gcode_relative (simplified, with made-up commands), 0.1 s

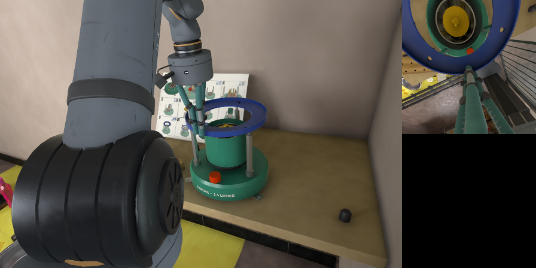R 613 146 235, 3 -1 -100, 30 -95 2, 7. Base. Camera 117 -145 523, 77 45 -46, 45 -89 -11

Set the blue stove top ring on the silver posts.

G91 G1 X-0.1 Y-0.1 Z-2.8 A0.0 B0.0 C0.0 S0.0
